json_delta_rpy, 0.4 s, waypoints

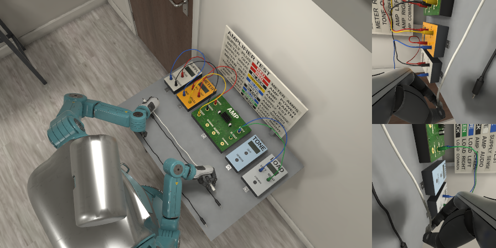R 395 -138 80, -2 -68 -73, 100 -3 -1, 0, tips 15 36 124, 16 58 126, 6 45 63. L 385 352 80, -3 68 -74, -100 -3 1, 0, tips 15 -36 124, 16 -58 125, 7 -45 63. Base. Camera 183 -246 1348, 21 29 -93, 81 -59 0

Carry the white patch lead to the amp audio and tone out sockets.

{"right": {"position": {"x": 59.1, "y": 0.0, "z": 44.7}, "rotation": {"roll": 16.6, "pitch": 1.2, "yaw": -3.5}, "thumb": {"thumb_x": 1.0, "thumb_y": 6.1, "thumb_z": -2.0}, "index": {"index_x": 1.0, "index_y": -6.9, "index_z": -1.9}, "middle": {"middle_x": 0.0, "middle_y": 0.4, "middle_z": -0.4}}, "left": {"position": {"x": 45.6, "y": -19.9, "z": 44.6}, "rotation": {"roll": -16.2, "pitch": 1.4, "yaw": 4.7}, "thumb": {"thumb_x": 1.3, "thumb_y": -6.3, "thumb_z": -1.7}, "index": {"index_x": 0.9, "index_y": 6.5, "index_z": -1.5}, "middle": {"middle_x": 0.0, "middle_y": -0.1, "middle_z": -0.2}}, "base": {"forward": 0.0, "left": 0.1, "turn_left": 0.0}}
